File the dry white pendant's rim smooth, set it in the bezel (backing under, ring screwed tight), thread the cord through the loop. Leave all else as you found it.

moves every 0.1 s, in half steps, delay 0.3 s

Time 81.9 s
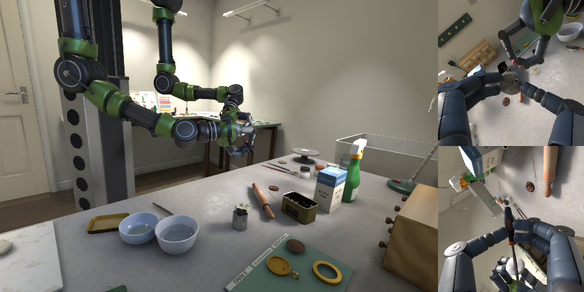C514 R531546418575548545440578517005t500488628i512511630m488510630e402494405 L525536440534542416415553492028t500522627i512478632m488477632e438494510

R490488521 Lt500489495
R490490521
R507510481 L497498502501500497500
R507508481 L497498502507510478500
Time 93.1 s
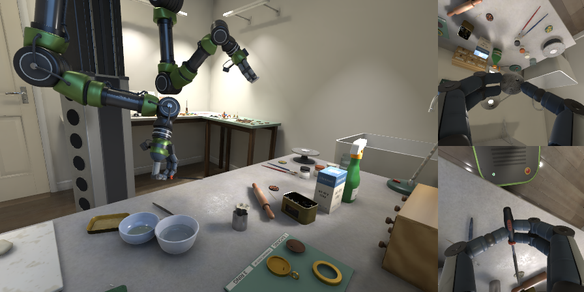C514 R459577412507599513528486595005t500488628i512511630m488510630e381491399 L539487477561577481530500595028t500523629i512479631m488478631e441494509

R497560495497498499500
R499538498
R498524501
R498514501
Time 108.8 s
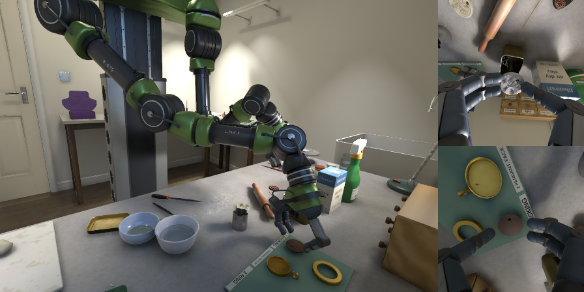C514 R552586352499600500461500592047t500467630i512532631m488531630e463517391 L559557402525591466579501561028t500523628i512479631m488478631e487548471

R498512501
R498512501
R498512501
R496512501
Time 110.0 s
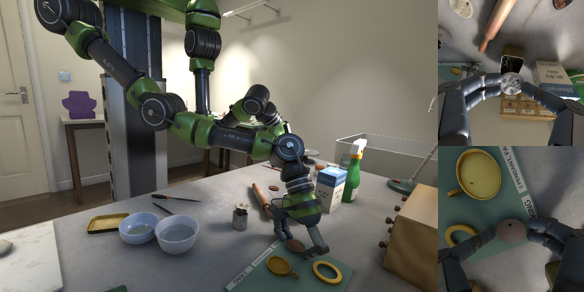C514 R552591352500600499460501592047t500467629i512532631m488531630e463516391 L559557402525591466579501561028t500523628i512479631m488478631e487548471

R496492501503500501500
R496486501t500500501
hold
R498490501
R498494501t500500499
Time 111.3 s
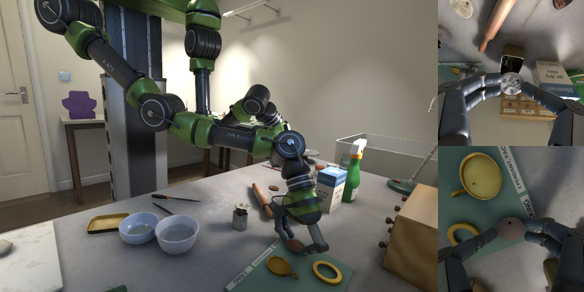C514 R552589352500600501460499592039t500472629i512528631m488527630e463516391 L559557402525591466579501561028t500523628i512479631m488478631e487548471

Rt500501500i500499500m500500501
Rt500504498i500498499m500498499
hold
hold
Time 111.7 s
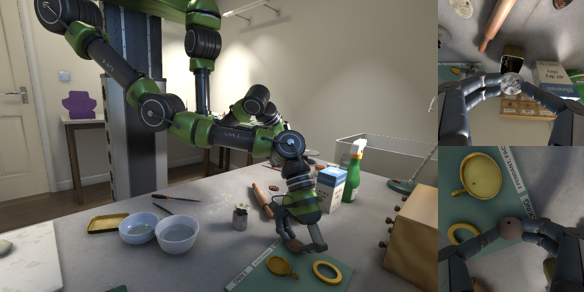C514 R552589352500600501460499592030t500476630i512523631m488523631e463516391 L559556402525591466579501561028t500523628i512479631m488478631e487548471

hold
hold
hold
R494486499
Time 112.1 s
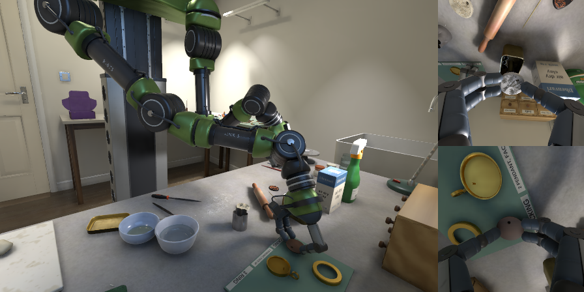C514 R552589352500600501460499592031t500476630i512523631m488523631e463516391 L559557402525591466579501561028t500523628i512479631m488478631e487548471

R493474497500504500500
R492466496499522498500
R491466494498544497500
R492474496497564492500
R492480496498576489500
R492486496498582487500
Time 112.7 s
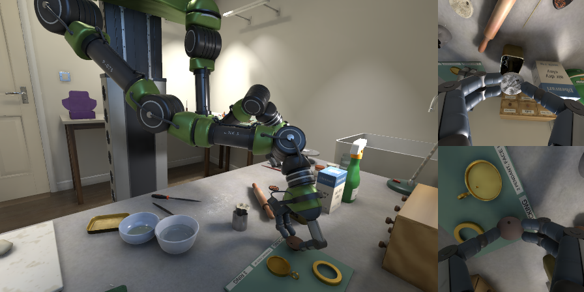C514 R551585351500600501466499594031t500476630i512523631m488523631e462517391 L559557402525591466579500561028t500523628i512479631m488478631e487548471

R491488494497584485500
R489488495499584484500
R488490496501584483500
R489490495502582482500
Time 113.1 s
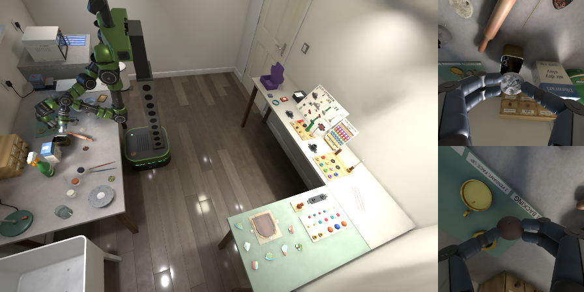C553 R208827503497600495592501460031t500476630i512523631m488523631e275759570 L253801478460591488531501405028t500523628i512479631m488478631e343793522

R498492513480582503500
R496494515479582502500
R496494515477582500500
R497494518478582499500
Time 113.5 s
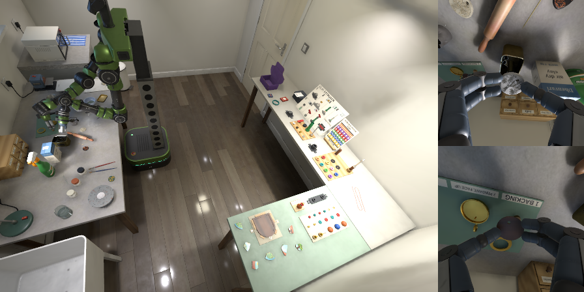C553 R207826505490599489564498423031t500476630i512523631m488523631e274755567 L253801478460591488531501405028t500523628i512479631m488478631e343793522

R497494518478582496500
R497496518478582493500
R497496518477582490500
R495496516478582489500
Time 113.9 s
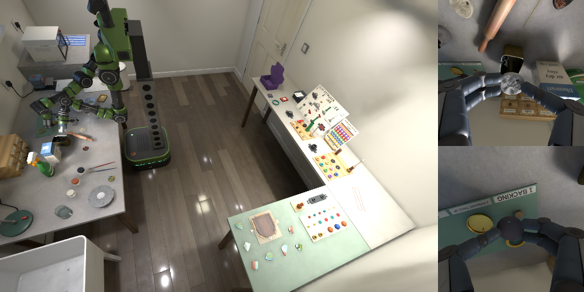C553 R206825507483597483524487404031t500476630i512523631m488523631e271753568 L253801478460591488531501405028t500523628i512479631m488478631e343793522

R495496516478580486500
R495496516479580484500
R494498518480580483500
R494498518482580481500
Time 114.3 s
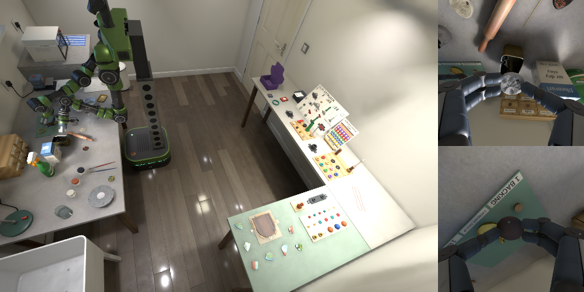C553 R205825509479596480479475406031t500476630i512523631m488523631e268753569 L253801478460591488531501405028t500523628i512479631m488478631e343793522

R494498518484582481500
R495498516487582478500
R495498516488582476500
R494498515491580476500
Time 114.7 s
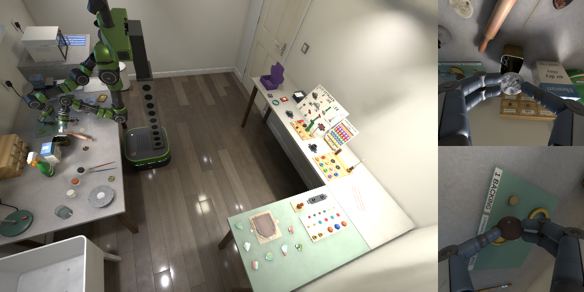C553 R204825511478595479438470428031t500476630i512523631m488523631e264752572 L253801478460591488531501405028t500523628i512479631m488478631e343793522

R495498516492580477500
R494498515495580476500
R495498516495582476500
R495500514498582476500
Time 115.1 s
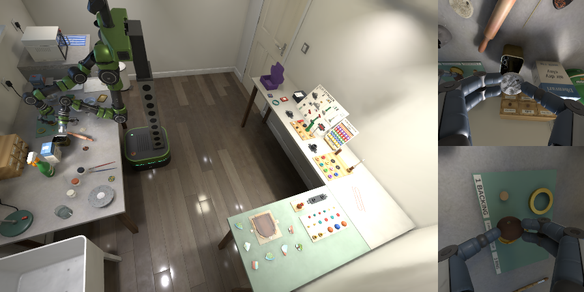C553 R203825513482597482409476465031t500476630i512523631m488523631e260751575 L253801478460591488531501405028t500523628i512479631m488478631e343793522

R496500515500582477500
R495500514503582480500
R495502514504582481500
R496504512504582481500
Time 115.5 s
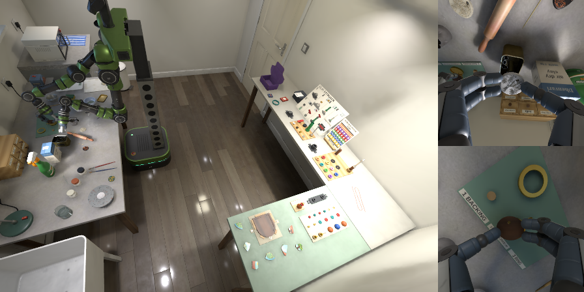C553 R202825515487598488401488509031t500476630i512523631m488523631e257750578 L253801478460591487531500405028t500523628i512479631m488478631e343793522

R497504510505584484500
R497504510505584486500
R499506512506582489500
R498512513504576491500
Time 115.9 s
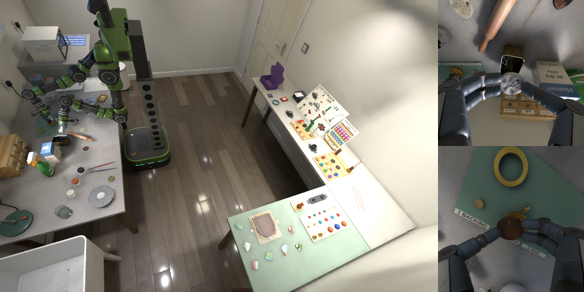C553 R201826517494600495415498552031t500476630i512523631m488523631e256752581 L253801478460591487531500405028t500523628i512479631m488478631e343793522

R498518513503566492500
R498524513501544496500
R496524512501524498500
R498518509
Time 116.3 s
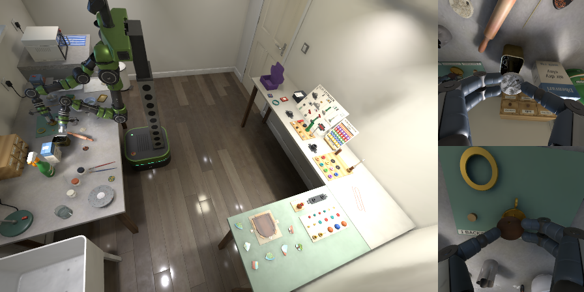C553 R200828519500600499446500584031t500476630i512523631m488523631e259759585 L253801478460591487531500405028t500523628i512479631m488478631e343793522

hold
R500502503499500502500
hold
hold
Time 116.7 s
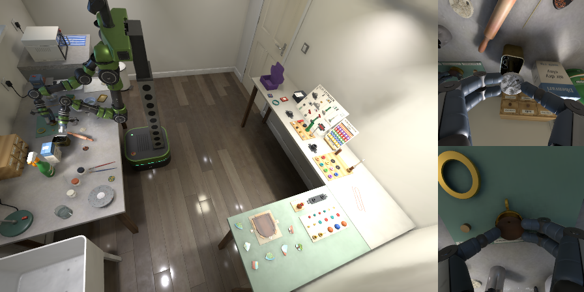C553 R200831520501600500459500591031t500476630i512523631m488523631e261762587 L253801478460591487531500405028t500523628i512479631m488478631e343793522

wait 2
R502500501
R501502498500502500500
R501506498
R501508498
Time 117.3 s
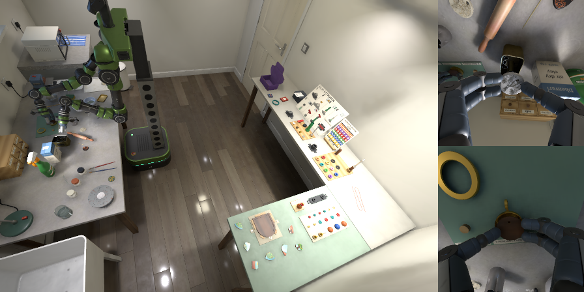C553 R200832520501600500459501591031t500476630i512523631m488523631e261762588 L253801478460591487531500405028t500523628i512479631m488478631e343793522

hold
R502504501
hold
hold
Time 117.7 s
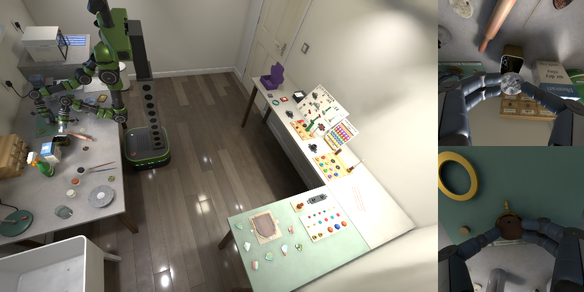C553 R200833520501600500459501591031t500476630i512523631m488523631e261762587 L253801478460591487531500405028t500523628i512479631m488478631e343793522

hold
Lt500486492i500509497
hold
hold
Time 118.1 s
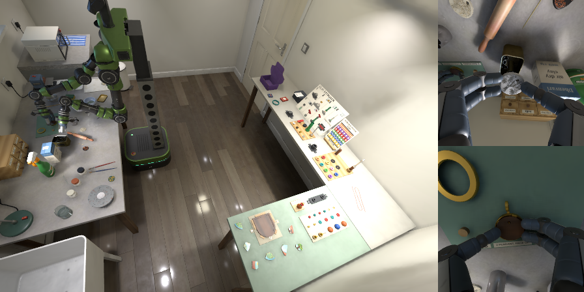C553 R200833520501600500460501591031t500476630i512523631m488523631e260761587 L253801478460591487531500405028t500523628i512479631m488478631e343793522

Rt500502499i500499499m500499499
Rt500499500i500499500m500499500
Rt500498500i500502500m500502500
Rt500497500i500503500m500503500
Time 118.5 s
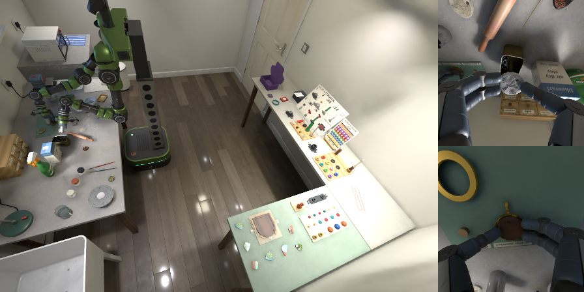C553 R200833520501600500460501591031t500476630i512523631m488523631e260761587 L253801478460591487531500405028t500522628i512479632m488477632e343793522

Rt500496500i500505500m500505500
Rt500493500i500508500m500508500
Ri500506500m500506500
hold
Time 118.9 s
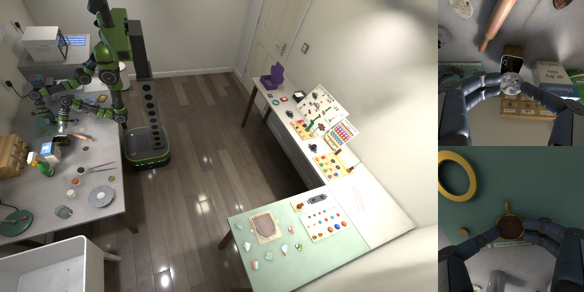C553 R200833520501600500460501591035t500474630i512525631m488525631e260761587 L253801478460591487531500405028t500522628i512479632m488477632e343793522

hold
hold
Lt500488493i500510495
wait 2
R499462504 L487504510507486520500
R492428511 L472512517517472540500
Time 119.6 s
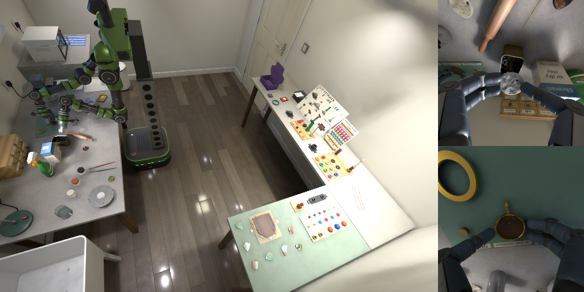C553 R200833520501600500460501591048t500467630i512532631m488532631e260761587 L253801478460591487531500405028t500522628i512479632m488477632e343793522

R472398527 L460518523525458556500
R451396548 L456518522530452560500
R423420572 L453518520533450560500
R402448591 L450518517534450558500
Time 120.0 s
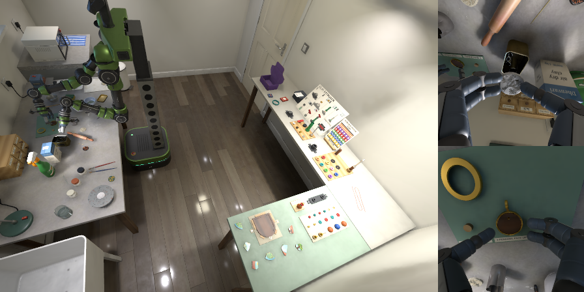C553 R199827520500600500459501591048t500467630i512532631m488532631e261762588 L250802479450586488538509408028t500522628i512479632m488477632e345793523

R388472603 L448518516538448556500
R389484602 L448516516539448554500
R420490577 L448516516542448551500
L448516516543446550500
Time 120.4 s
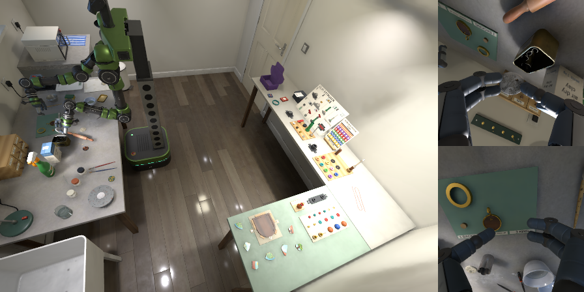C553 R186815532501600499460501591048t500467630i512532631m488532631e255759591 L242805482428568485553540425028t500522628i512479632m488477632e350793524

R487496518 L449516514545446546500
L449516514546444545500
L449514514548444543500
L448514516549444542500
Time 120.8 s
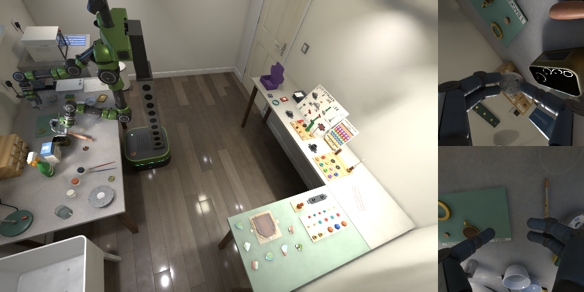C553 R174814543501600499459501591048t500467630i512532631m488532631e245749596 L232808485417550475555570454028t500522628i512479632m488477632e350793524

L448514516551444538500
L450514517551444536500t500488495
L451512518553444532500
L454514521554444531500
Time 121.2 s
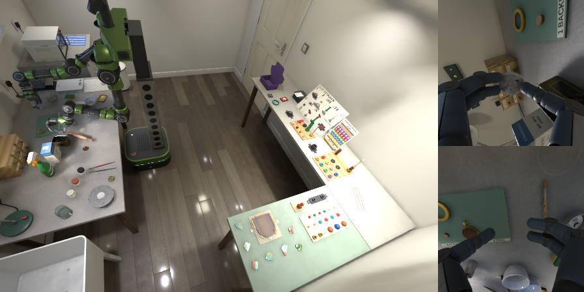C553 R173814543501600500460501591048t500467630i512532631m488532631e244749596 L224810487416538461545589492028t500522628i512479632m488477632e346793523

L459512524556444529500
L466514529555442526500
L471512536556444525500
L474512541559444522500
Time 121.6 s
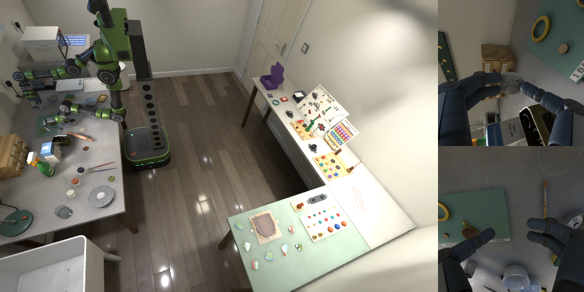C553 R173814543501600500460501591048t500467630i512532631m488532631e244749596 L216812489424537446524592530028t500523628i512479631m488477632e339792523

L479512544560444520500
L481512546561444518500
L484512545561444516500
L485512546562444514500
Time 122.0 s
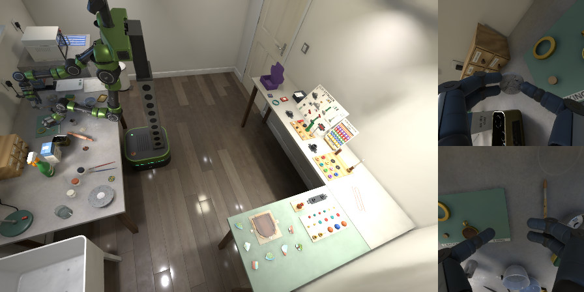C553 R173814543501600500460501591048t500467630i512532631m488532631e244749596 L211815495437546437498579561028t500523628i512479631m488477632e332791523

L485512544562444511500
L486512542564444508500
L486512542564444505500
L487512540563444502500
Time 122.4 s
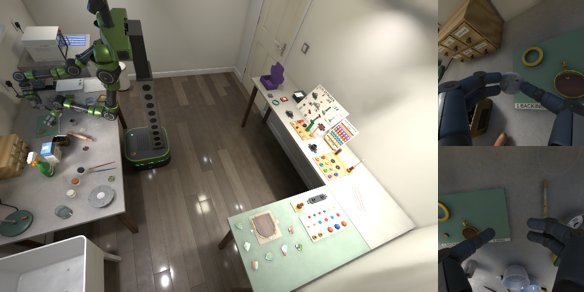C553 R173814543501600500460501591048t500467630i512532631m488532631e244749596 L208817502453563438469554579028t500523628i512479631m488477632e326790524

L486510539562444501500
L485512536563444500500
L485512534562444497500
L486516529563444492500
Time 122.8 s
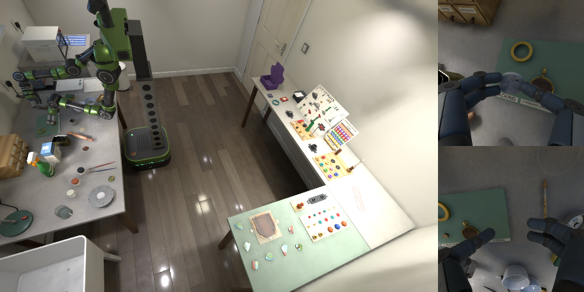C553 R173814543501600500460501591048t500467630i512532631m488532631e244749596 L206820509468581451443525578028t500523628i512479631m488477632e320788524

L485518526561444488500
L486522522558446486500
L484528521548454483500
L484532518536466482500
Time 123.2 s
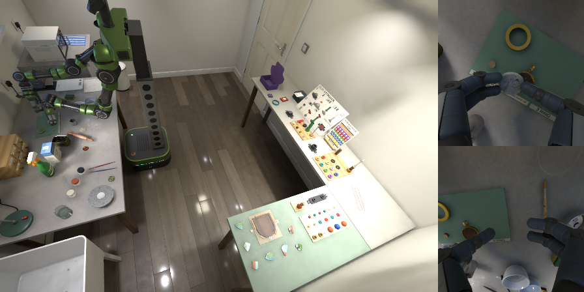C553 R173814543501600500460501591048t500467630i512532631m488532631e244749596 L204823515482595475421502561028t500523628i512479631m488477632e314785523

L486532515522480484500
L490524510511492488500
L495514506505498494500
hold
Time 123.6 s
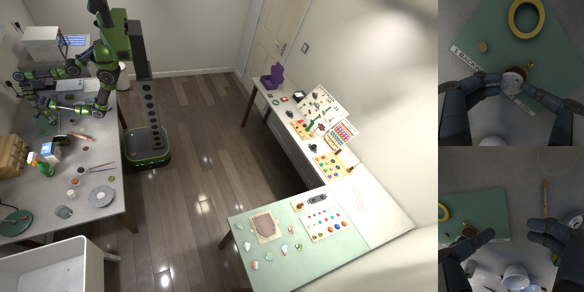C553 R173814543501600500460501591048t500467630i512532631m488532631e244749596 L201828518495600497408497540028t500523628i512479631m488477632e307782521

hold
hold
hold
hold
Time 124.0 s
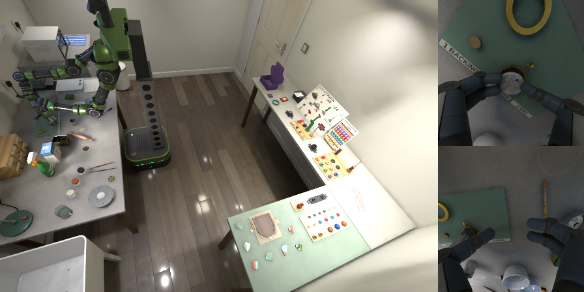C553 R173814543501600500460501591048t500467630i512532631m488532631e245749596 L200831519500600501407499538028t500523628i512479631m488477632e303780520

hold
Li500511494m500511495
hold
R506498499
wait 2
R503496500
hold
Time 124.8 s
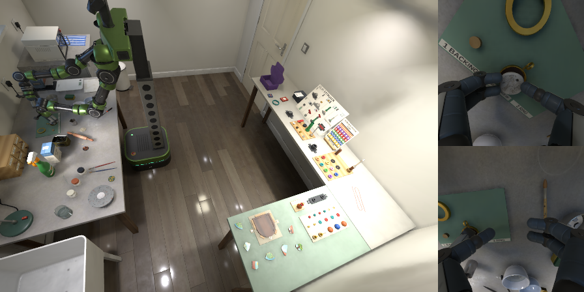C553 R173814543501600500460501591048t500467630i512532631m488532631e245749596 L200831519499600501407499538028t500523629i512479631m488478631e303780520

hold
hold
L500502500500504500500
L498506499500514500500
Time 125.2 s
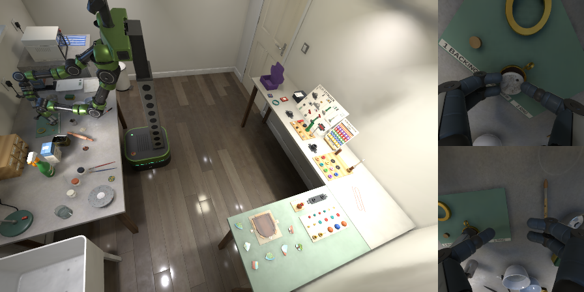C553 R174814543501600500460501591048t500467630i512532631m488532631e245749596 L200831519499600501407499538028t500523629i512479631m488478631e303780520

L498508499500518500500
L500510500500516500500
L500512500
L503514500
L503512500
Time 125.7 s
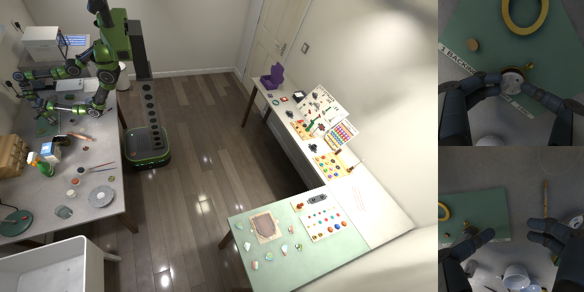C553 R174814543501600500460501591048t500467630i512532631m488532631e245749596 L200832519500600501409499542028t500523629i512479631m488478631e303780520

hold
L502498501
hold
hold
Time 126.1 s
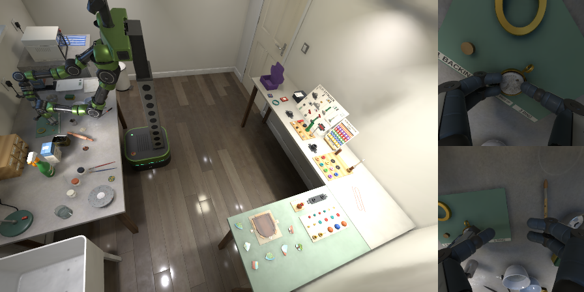C553 R174813543501600500460501591048t500467630i512532631m488532631e245749596 L200833519499600501411499546028t500523629i512479631m488478631e302779519

hold
hold
hold
hold
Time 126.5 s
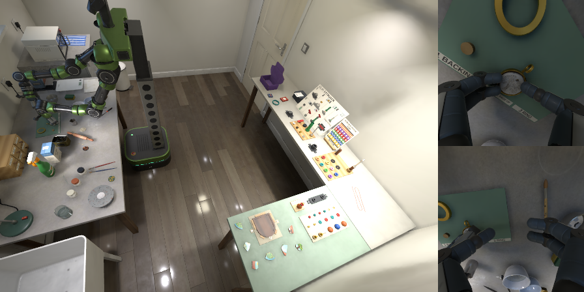C553 R174814543501600500460501591048t500467630i512532631m488532631e245749596 L200833519500600501411499546028t500523629i512479631m488478631e302779519

L503498500t500491496i500507497m500508497
Lt500497499i500502499m500502499
Lt500501500i500499500m500499500
Lt500503500i500497500m500497500
Lt500504500i500496500m500496500
Lt500505500i500494500m500494500
Lt500507501i500491500m500492500
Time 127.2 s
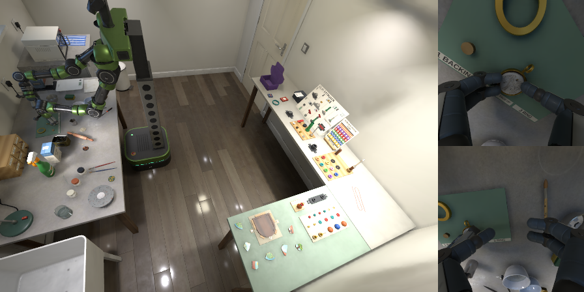C553 R174814543501600500460501591048t500467630i512532631m488532631e245749596 L200833519500600501411499546028t500523629i512479631m488477631e302779519

hold
Lt500504500m500496499
Lt500502500
hold
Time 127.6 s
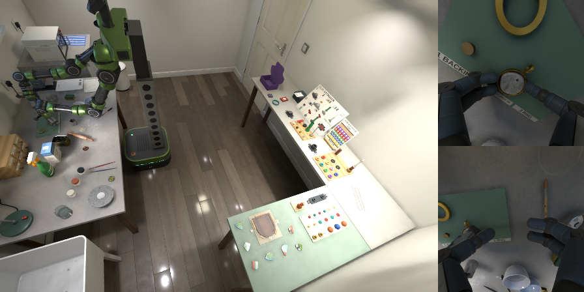C553 R174814543501600500460501591048t500467630i512532631m488532631e245749596 L200833519500600501411499546042t500530629i512471631m488470631e302779519

Lt500501500
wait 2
R496498522 L501466498500498500500t500502503i500498502m500498503
R488498546 L499434494500494500500
R478498576 L490404477500486500500
R476496589 L479400454498480499500
R482496571 L460424423498478499500
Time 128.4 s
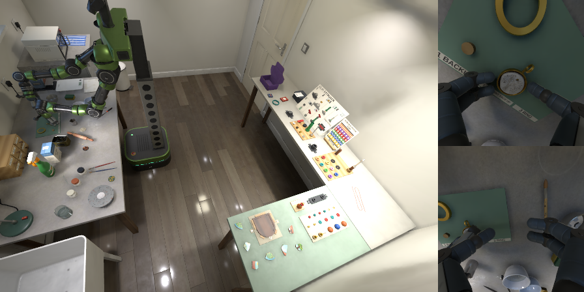C553 R173814543501600500459501591048t500467630i512532631m488532631e245749596 L200833519500600501411500546049t500534630i512468631m488467631e302779519

R490498543 L451462398498478499500
L453516400498478499500
L462556417500478500500
L477568448
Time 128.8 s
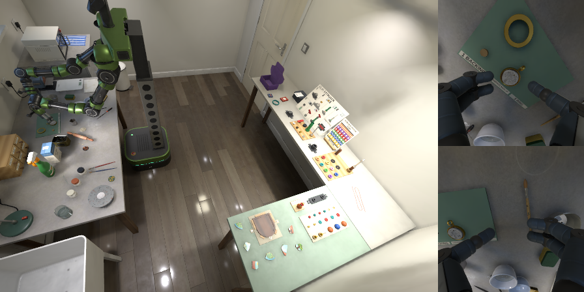C553 R170813555501600499460501591048t500467630i512532631m488532631e243751602 L197818513500600500407500538052t500535632i512466633m488466633e298777517

L490560473
L497536490
hold
hold
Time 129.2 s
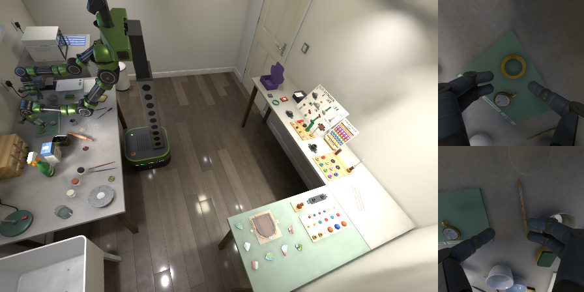C553 R169814557501600500460501591048t500467630i512532631m488532631e243751603 L190824499501600501404501527052t500535632i512466633m488466633e291771512

L503502500
L503500500
hold
hold
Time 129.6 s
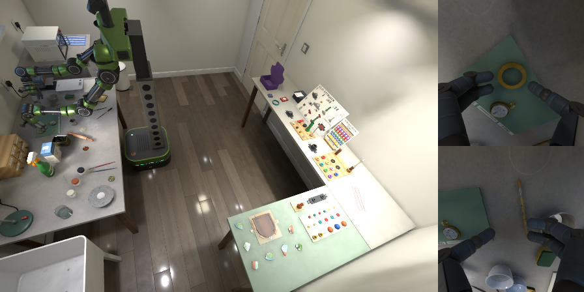C553 R169813557501600500460501591048t500467630i512532631m488532631e243751603 L189828498500600500403500526052t500535632i512466633m488466633e291770511

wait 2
L502500501
L502506501
L500510503
L500512503
L500510503
